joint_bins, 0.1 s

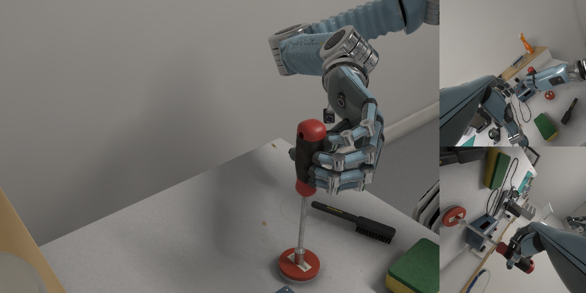R joints 68 45 -41 110 26 -42 -41, 685 28 183, 98 -18 -12, 18 98 -5, 26, tips 13 69 126, 25 111 128, 6 113 128, -12 112 123, -27 108 106. L joints 106 79 -44 123 82 -98 68, 504 146 288, 0 0 -100, -100 0 0, 108, tips 16 -23 126, 25 -155 127, 6 -155 127, -11 -156 122, -28 -156 103. Torso joints 270. Camera 1072 375 547, -49 -68 -55, -80 60 -2

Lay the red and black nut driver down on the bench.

134 130 129 129 134 124 128 27 128 128 128 128 128 128 128 128 128 128 128 128 128 128 128 129 128 128 129 129 127 129 255 128 128 128 128 128 128 128 128 128 128 128 128 128 128 128 128
